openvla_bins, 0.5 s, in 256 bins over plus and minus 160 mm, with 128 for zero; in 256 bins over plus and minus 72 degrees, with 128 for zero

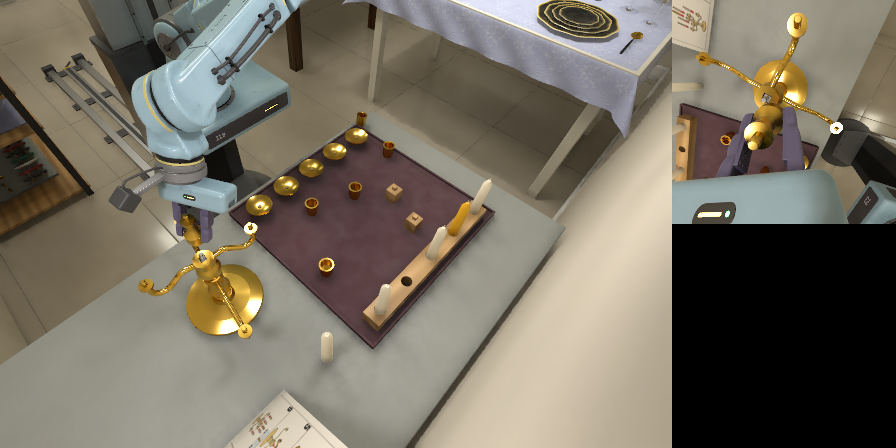R -235 6 566, -15 86 49, -96 -24 13, 30. Camera 684, 2 -58 -82

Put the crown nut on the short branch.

132 147 130 127 128 128 0
